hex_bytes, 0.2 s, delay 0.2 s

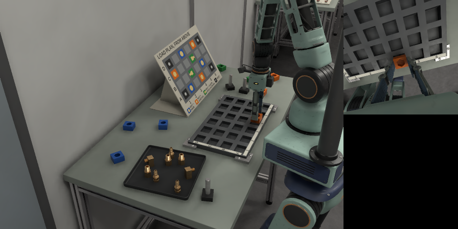R 315 805 1298, 1 100 0, 46 0 89, 41. Base. Camera 871, -2 53 85, 100 4 0

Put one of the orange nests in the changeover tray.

8107F783C800800800C8C800800800
